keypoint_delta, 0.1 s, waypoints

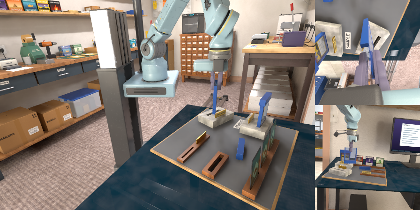R 189 191 575, 0 100 0, -94 0 34, 9. Base. Camera 359, -3 40 92, 100 7 0

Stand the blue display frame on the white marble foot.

R510510539487500492513500512 B500500500
